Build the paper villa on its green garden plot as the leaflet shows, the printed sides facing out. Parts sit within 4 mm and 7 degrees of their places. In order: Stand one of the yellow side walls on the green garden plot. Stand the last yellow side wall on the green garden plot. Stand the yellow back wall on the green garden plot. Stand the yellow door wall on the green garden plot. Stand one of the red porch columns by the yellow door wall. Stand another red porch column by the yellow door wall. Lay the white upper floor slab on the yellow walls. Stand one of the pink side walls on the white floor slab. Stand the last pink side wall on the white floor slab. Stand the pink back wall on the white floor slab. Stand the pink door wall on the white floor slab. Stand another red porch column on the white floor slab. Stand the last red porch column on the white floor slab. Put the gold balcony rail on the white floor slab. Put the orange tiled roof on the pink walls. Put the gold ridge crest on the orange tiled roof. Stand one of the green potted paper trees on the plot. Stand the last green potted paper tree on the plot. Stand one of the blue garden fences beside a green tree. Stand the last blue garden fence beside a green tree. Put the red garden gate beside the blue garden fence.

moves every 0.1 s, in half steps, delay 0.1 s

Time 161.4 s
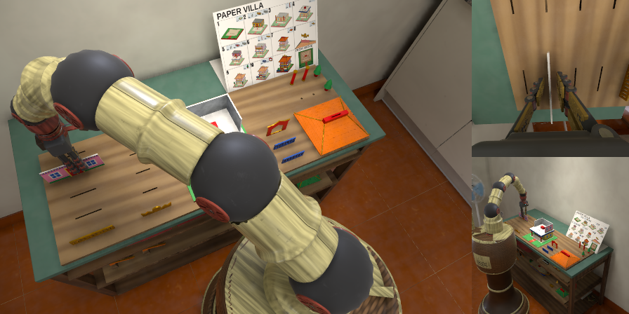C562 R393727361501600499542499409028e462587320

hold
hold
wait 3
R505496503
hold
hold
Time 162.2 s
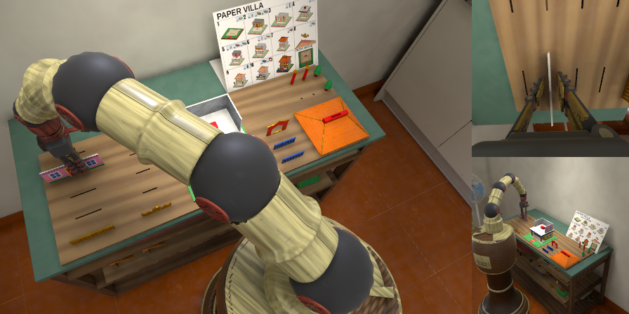C562 R393728361500600499542499409028e462589321

hold
R504496499500500500472
hold
hold
hold
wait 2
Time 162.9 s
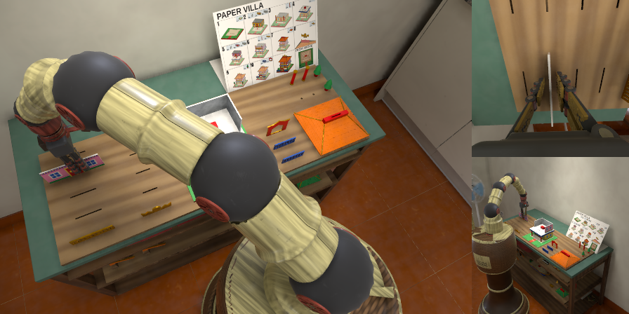C562 R393728361500600499542499409024e462588321

hold
hold
hold
hold
hold
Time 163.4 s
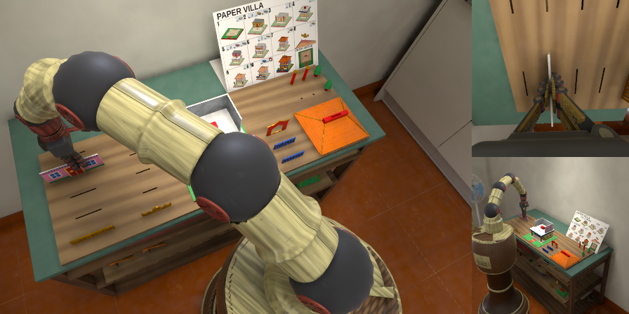C562 R393728361500600499542499409003e462588321

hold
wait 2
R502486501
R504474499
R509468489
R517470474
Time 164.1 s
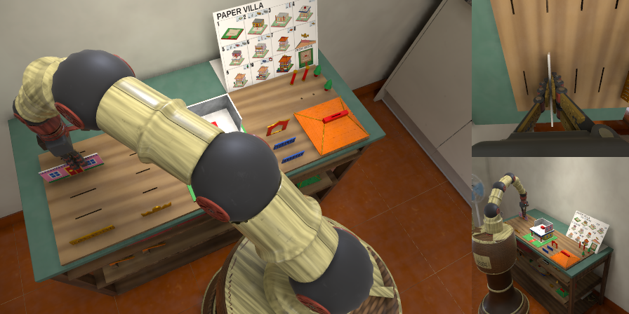C562 R393726361500600499542499409003e462587321

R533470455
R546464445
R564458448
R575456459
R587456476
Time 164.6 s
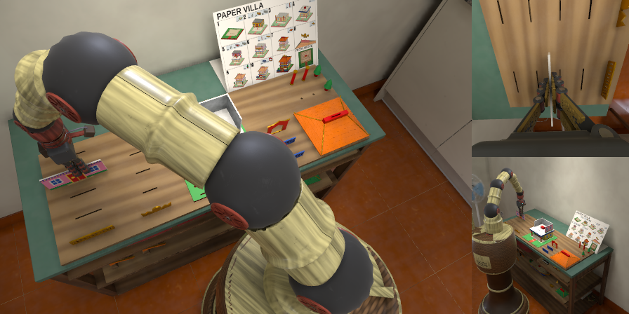C562 R402718351500600500542500409004e468574315

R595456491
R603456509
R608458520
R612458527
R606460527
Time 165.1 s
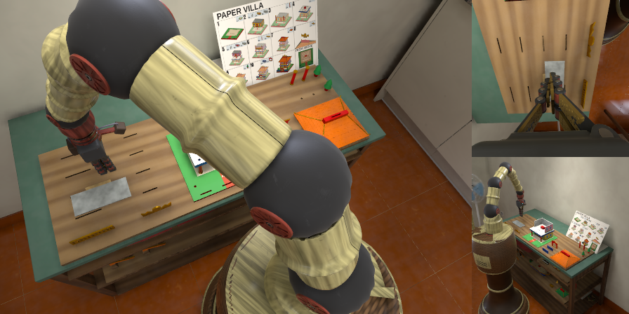C562 R425708350499600499542500409000e482557313

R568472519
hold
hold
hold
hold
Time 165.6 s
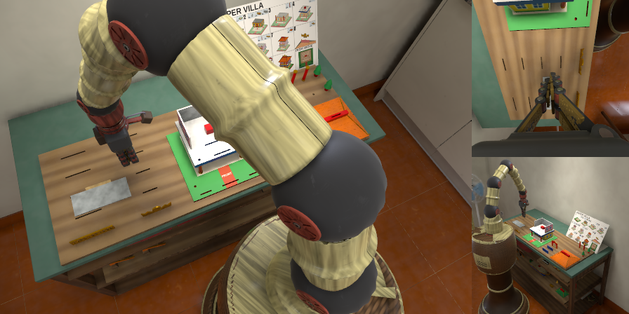C562 R439703353499600499542499409000e491551314

hold
R497500497500500500540
R485506492500500500540
R469518486500500500540
R455526480500500500540
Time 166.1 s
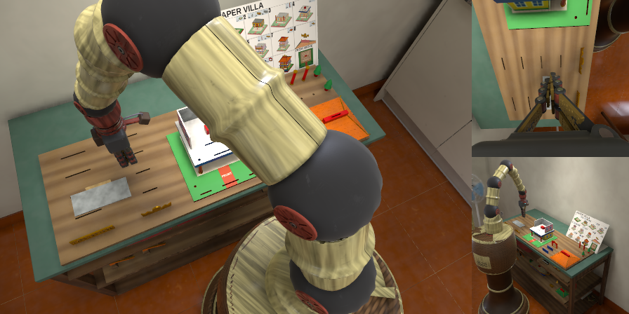C562 R438703353500600499542499409000e490552314

R438538472500502500540
R426544468501502502540
R421550465499502502540
R423554464499502502540
R435558471501502502540
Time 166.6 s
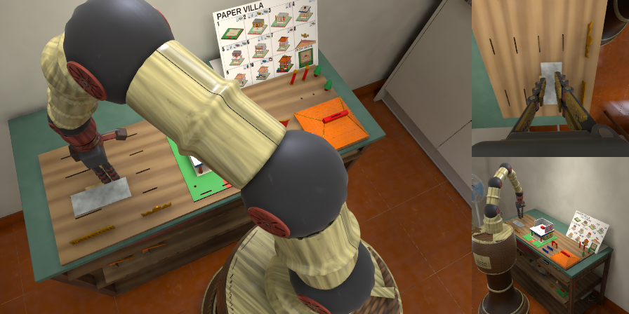C562 R421714346501600499541499409025e477562312

R450560477501502502540
R469556486499500502540
R486550494499500504540
R499536498501500504540
R504524499501500502534
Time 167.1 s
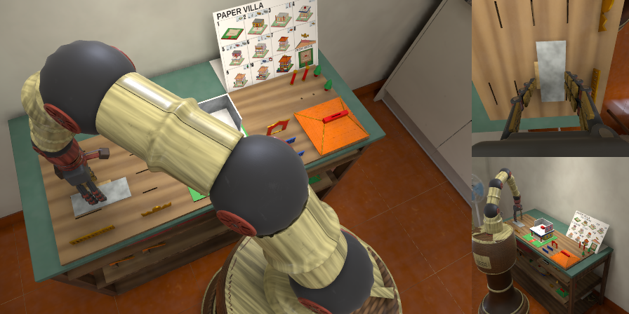C562 R409729341501600498540498409070e467576312

R502508499
hold
hold
hold
R504502501500500500491
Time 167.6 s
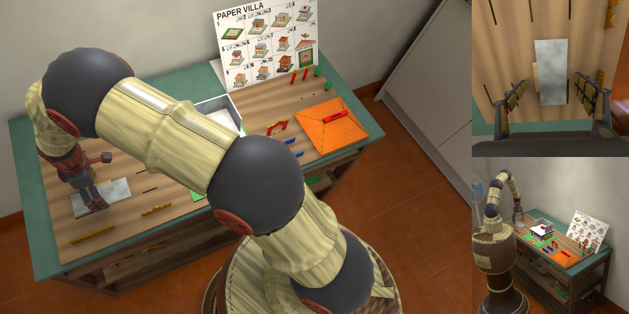C562 R409733340500600499540499409104e466578312

R504510501
R504518501
R504520501
R504518501
R504512501
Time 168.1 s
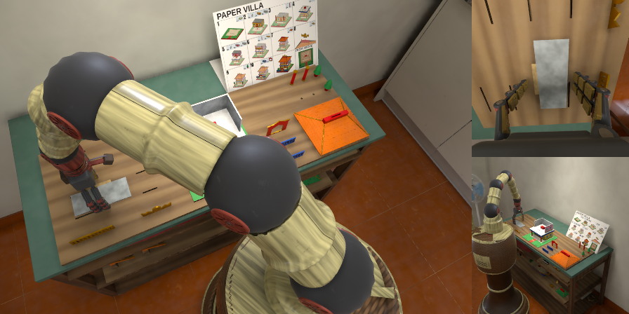C562 R409736341500600499540498409102e464581313

hold
hold
hold
R504498499
hold
R502498499501500502486
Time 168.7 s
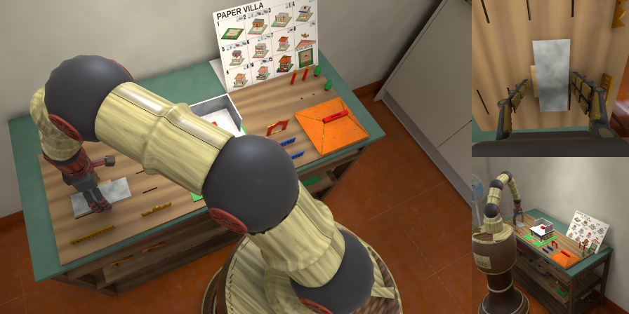C562 R410738341500600499540499409094e464583313

R502496501
R502496501500500500500
hold
R502496499
hold
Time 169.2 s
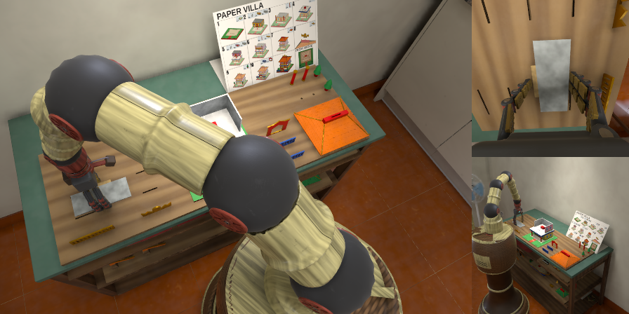C562 R410738341500600499540499409083e464583313

R504498499500500500496
R504498499
hold
hold
R504490499
R504480499
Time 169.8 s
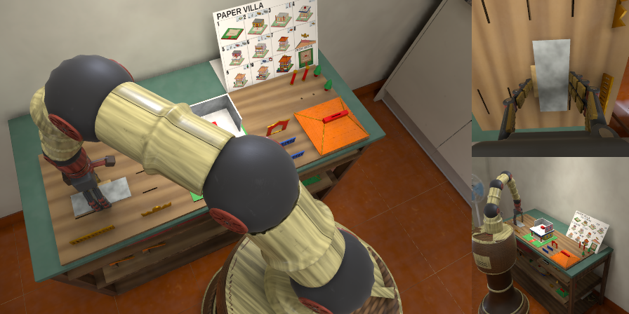C562 R410738341500600499540499409082e464582313

R504468493498500501500
R505462480496500499500
R503460455486500494500
R501460433476498488500
R493460419469498486500
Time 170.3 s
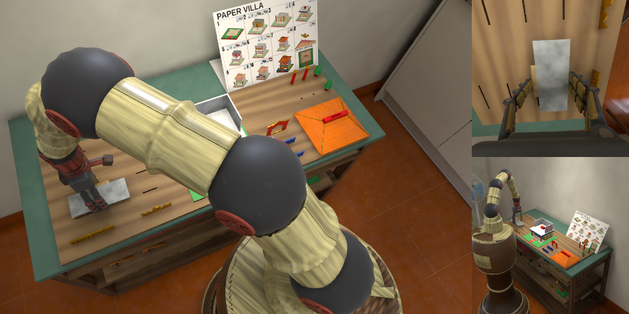C562 R411732336501600495540495409082e466577311

R489464414464498485500
R487472414464498485500
R488480422467498489500
R494498443479498492500
R498516465489500497500
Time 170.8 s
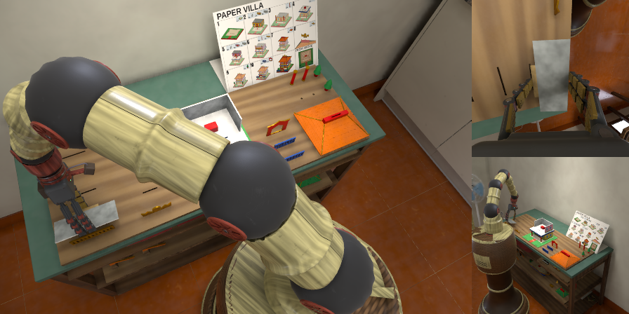C562 R407725316514594470540467414082e462579308

R501526483496500499500
R503524495
hold
R502502501
hold
